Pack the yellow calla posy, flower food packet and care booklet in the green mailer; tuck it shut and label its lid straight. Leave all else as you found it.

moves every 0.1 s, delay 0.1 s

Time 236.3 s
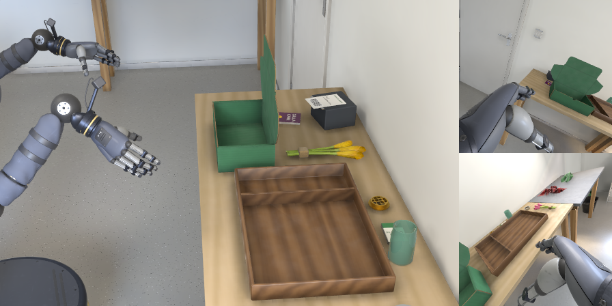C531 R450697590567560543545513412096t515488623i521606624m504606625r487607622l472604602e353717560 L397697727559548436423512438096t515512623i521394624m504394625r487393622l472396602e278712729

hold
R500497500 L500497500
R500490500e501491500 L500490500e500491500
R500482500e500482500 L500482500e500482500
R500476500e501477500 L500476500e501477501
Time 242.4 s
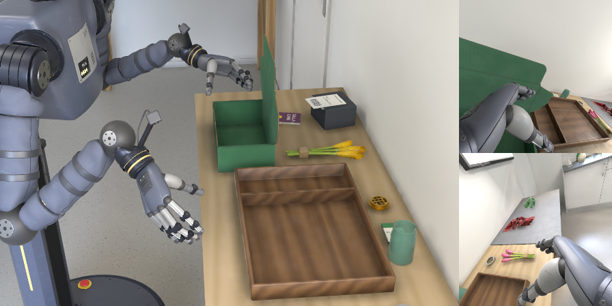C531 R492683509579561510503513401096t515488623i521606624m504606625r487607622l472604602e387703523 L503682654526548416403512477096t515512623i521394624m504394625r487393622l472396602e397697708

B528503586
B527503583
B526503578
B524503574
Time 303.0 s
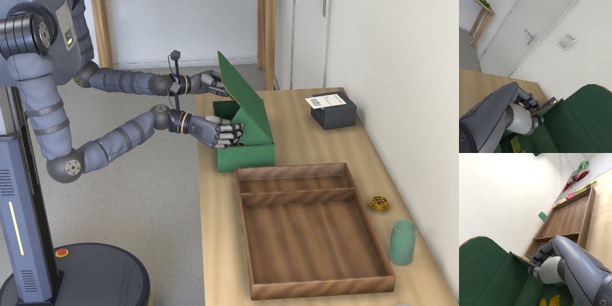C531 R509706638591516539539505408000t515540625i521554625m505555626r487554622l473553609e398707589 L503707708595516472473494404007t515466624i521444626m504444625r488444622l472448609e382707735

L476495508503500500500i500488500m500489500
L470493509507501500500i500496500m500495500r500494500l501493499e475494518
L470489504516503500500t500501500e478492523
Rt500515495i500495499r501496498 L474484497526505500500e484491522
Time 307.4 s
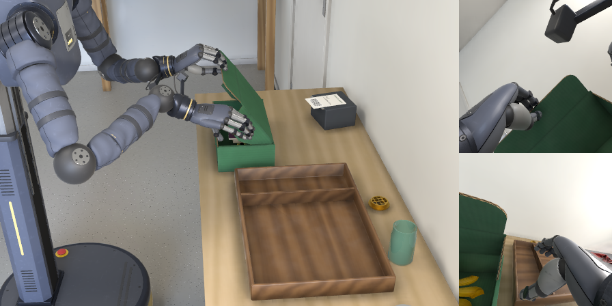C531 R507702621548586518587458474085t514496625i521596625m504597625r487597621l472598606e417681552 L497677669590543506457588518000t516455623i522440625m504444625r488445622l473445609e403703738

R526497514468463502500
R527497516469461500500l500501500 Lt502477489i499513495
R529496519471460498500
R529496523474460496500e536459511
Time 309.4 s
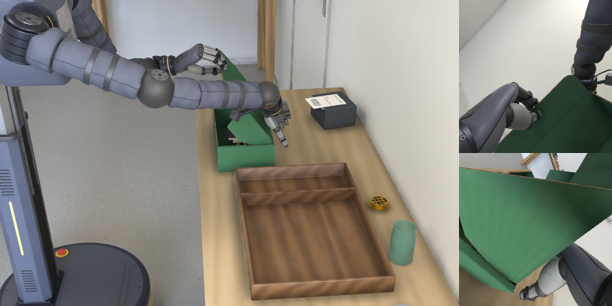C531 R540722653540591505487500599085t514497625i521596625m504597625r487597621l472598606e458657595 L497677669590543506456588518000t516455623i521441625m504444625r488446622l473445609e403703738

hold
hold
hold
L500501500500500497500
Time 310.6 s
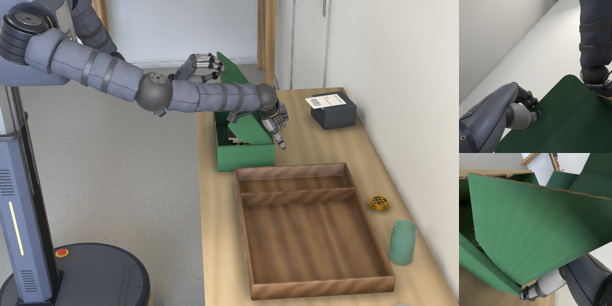C531 R538724653541591505488500599085t514497625i521597625m504597625r487597621l472598606e457658594 L496680670599508508490597520000t516454623i521439626m504443626r487444622l473445609e403702741

L501521500500500498500
L503524501t501482491i499517493m501512494l500501500
L505526501
L507525501r500504498
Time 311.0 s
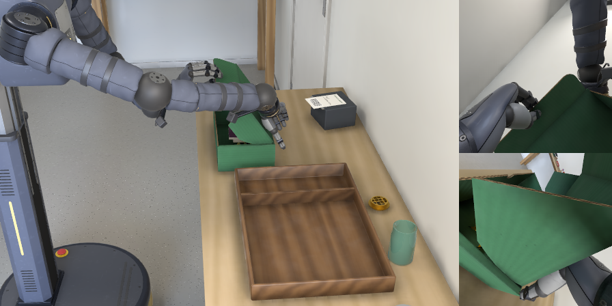C531 R538724653541591505488500599085t514497625i520597626m504597625r487597621l472598606e457658594 L494686670600502508496598520000t515453623i521440625m505443626r488445621l473445609e403702740

Ri503500500 L507522501i500515494m500511495r500502500
L506516501
L505511501t500478489i500513495m500510495r500499501
R500502500 L504508501r500501500
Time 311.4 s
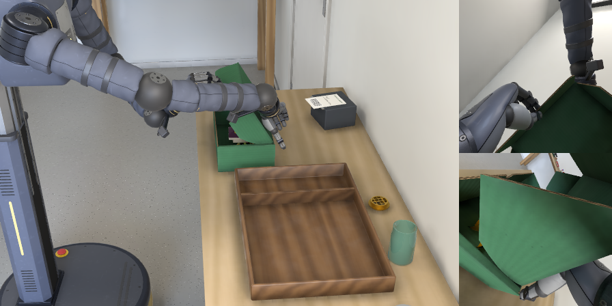C531 R538724653540591505488500599085t514497625i521596626m504597625r487597621l472598606e457658594 L495693670600502507497598520000t516456624i521442624m505444625r488448621l473446609e404702739

Ri502501500
hold
hold
Lt500488495i500506498m500506498
L504506501499501502500t500499500i500501500m500501500r500499500
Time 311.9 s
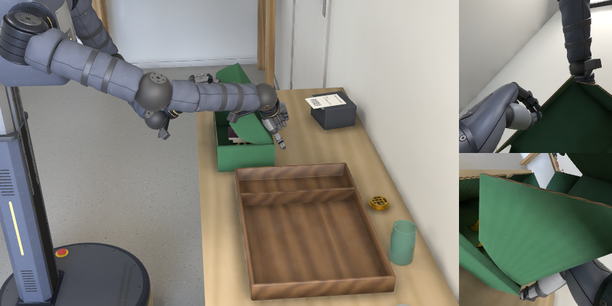C531 R538724653540591505488500599085t514497625i521597625m504597625r487597621l472598606e457658594 L496694670600502507497598520000t516456624i521441624m505443625r488448621l473446609e404702738

L505509501495504502500t500501500i500499500m500498500r500498500l500498500
L506511501491506502500t500502500i500497500m500497500r500497500l500497500
Ri502500499 L509514502488508502500t500503499i500497500m500497500r500496500l500495500
L511517502487508502500t499512499i500492500m500493500r500489501l500491500
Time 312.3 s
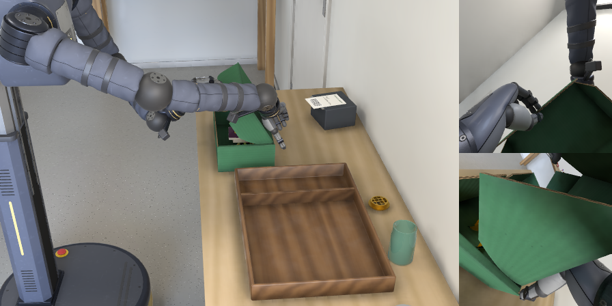C531 R539724653540591505488500599085t514497625i521597626m504597625r487597621l472598606e457658594 L497697670600503501497599512006t516460624i521438625m505439625r488444621l473444609e405702738

L512517501491506502500t499523499i500483500m500487499r500484500l499483500
Ri501501500 L510514501495503502500t499525499i500481500m500481498r500481499l499484501
Ri501502500 L503506500498501506500t500515500i500489500m499484498r501484499l500487500
L495499500500500511500t500505501i500499501m499487499r501486499l501491500
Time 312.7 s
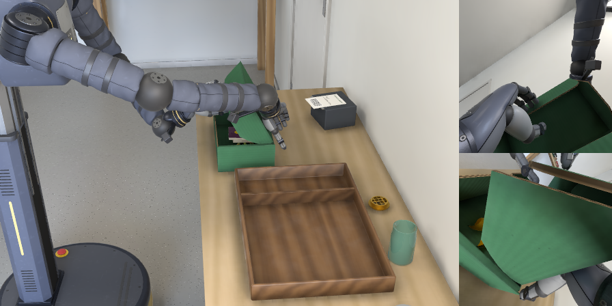C531 R539724653540591505488499599085t514497625i522596625m504597625r487597621l472598606e457658594 L500703670600505493495600501048t515483623i521420625m505421624r487424621l472426610e408701736

L488490500501500516500r501491499
Rt501500499 L484484500501500521500i500504500m500501501r500497500
L484479500501500526500m500508501r499505501
Rt501500500i500500501 L486476500502500529500i500505499m500509501r499508501e480504501
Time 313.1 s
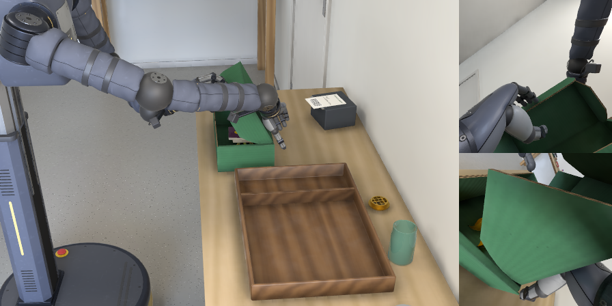C531 R539724653540592505488500599085t515497624i522597625m504597625r487597621l472598606e458658594 L495699670595531494469595502054t515485625i521419626m504414624r488413620l473420610e400702741

L490475500502500530500e493504493
L494476500502500530500e511501488
L499474499502500531500e532497482
L503471497503501531500e549492474
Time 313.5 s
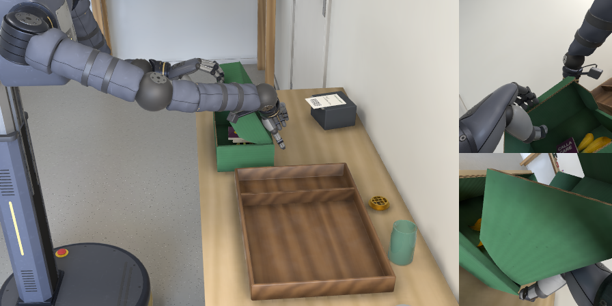C531 R538724653540591506487500599086t516497624i521598626m504597625r487597621l472598606e457658594 L490690670573568495432573503048t515485625i521423625m504421625r487421621l473419610e397704739

L507468495502502528500i500499501e560482475
Rt499500500i501499500 L511466495502501522500e566471483
L515467498502500514500e560465495
L518471501501500507500i500499500e545468501
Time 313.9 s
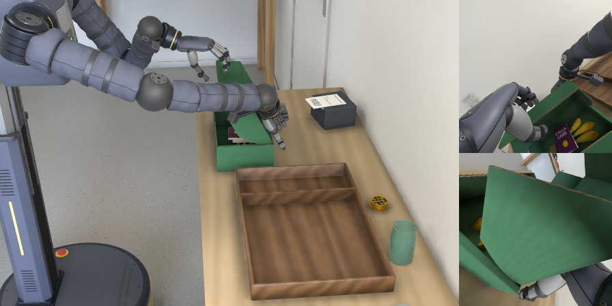C531 R538724653540591506487500599085t515497624i521597626m504597625r487597621l472598606e457658594 L493677668544590497411544506048t515485625i521422626m504421625r487421621l473419610e421697730

L517479502500500503500e528477503
L513487502e516485503
L507494501e507492503
L503498500
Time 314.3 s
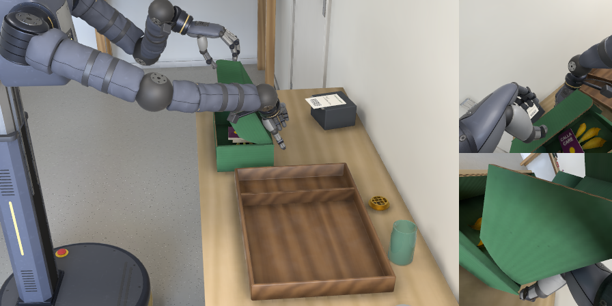C531 R538724653540591505487500599085t515497624i521597626m504597625r487597621l472598606e457658594 L499669669540592497409540506048t515485625i521421626m504421625r487421621l473419610e435686731

hold
Ri500500499
hold
L503503500
L508506501500500501500
L515512502500500502500
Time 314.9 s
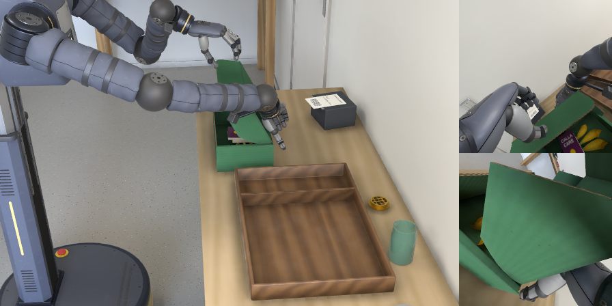C531 R538724653540591505487500599085t515497624i521596625m504597625r487597621l472598606e457658594 L500669669540591497409540506048t515485625i521421626m504421625r487421621l473419610e435685731

L519517502500500502500
L516521502500500502500
Ri500501501 L509522501500500502500
L505521500500500503500
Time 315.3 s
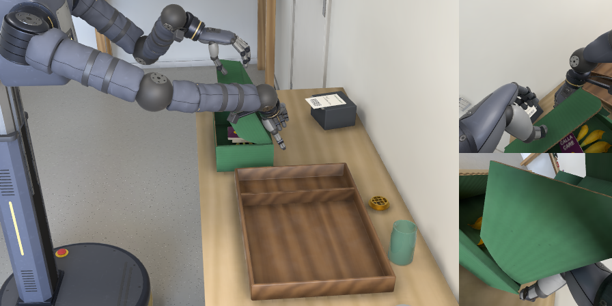C531 R539724653540591505487500599085t515497624i521596625m504597625r487597621l472598606e457658594 L507676670537593497408538507048t515485625i521421626m504421625r487421621l473419610e434686732

L504521500500500504500
L505521500501500505500
Ri501499500 L507521500501500506500
L505520500500500505500
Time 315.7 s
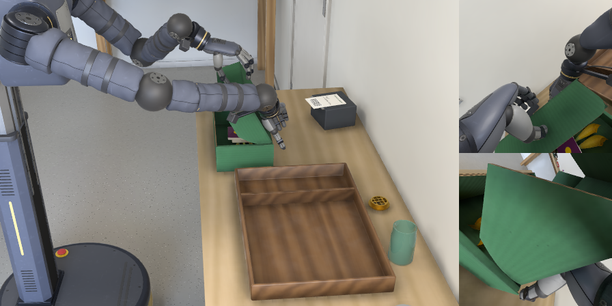C531 R538724653540591505487500599086t515497624i521598626m504597625r487597621l472598606e457658594 L509685670532595498405532507049t515485625i521421626m504421625r487421621l473419610e432688732

L501520501500500503500e496503504
L497521501
L494522500500500499500
L493523500500500498500t500498500
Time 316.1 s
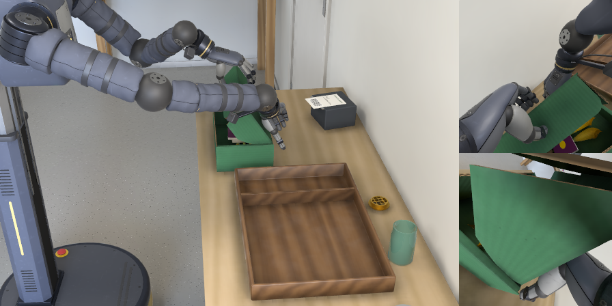C531 R538724653540591505487500599085t515497624i521597626m504597625r487597621l472598606e457658594 L509691670527596498404527507049t515486625i521421626m504421625r487421621l473419610e431689732

L493523500500500497500
L495523500500500497500
Ri500499500 L495524500500500497500t500498500r500501500
L494523501500500493500t500495499i500503499m500501500r500506500l500505500
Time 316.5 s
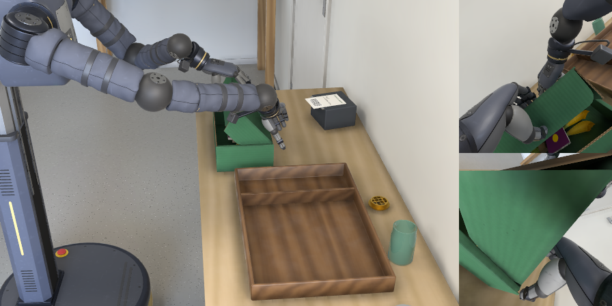C531 R538724653540591505487500599085t515497624i521597626m504597625r487597621l472598606e457658594 L506701669530595498405530507051t515486624i521420626m504421625r487421621l473419610e425693734

L493523501499500490500t500491499i500505499m500502500
L490520500499500491500
Ri500501499 L489517500500500494500r500501500
L490513499501500504500e495501503
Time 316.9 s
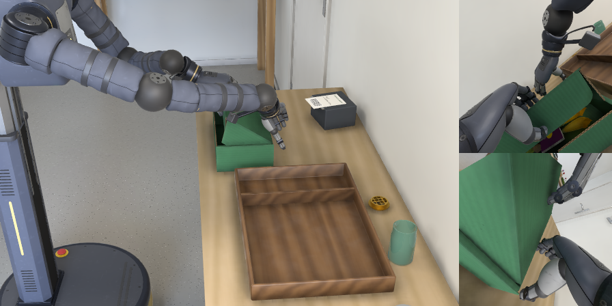C531 R538724653541591505487500599085t515497624i521596626m504597625r487597621l472598606e457658594 L503709669540591497409540507050t515486624i521421625m504421625r487425621l473424609e416697737

L491509499501500514500t500493499r500501500e508496498
Ri500501500 L493508499501500519500m500505499e515494493
Ri500500501 L494510499501500521500t500493500
L496512499501500519500
